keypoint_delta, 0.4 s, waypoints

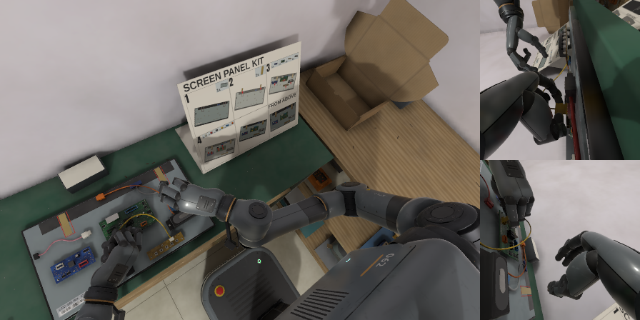R -56 615 197, -53 63 57, -82 -56 -13, 42, tips 16 18 124, 26 76 124, 6 76 125, -13 41 66. L -193 693 100, -44 46 77, -71 35 -61, 5, tips 15 -31 107, 25 -59 109, 6 -45 64, -14 -42 56. Base. Camera 733, 16 89 43, 98 -18 0

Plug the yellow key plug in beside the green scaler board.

R499501501497497499504502500t500499499i500499501m500500500r500500500 L497505498507497506500500500t505490497i499511494m500501501r500500500 B500500500
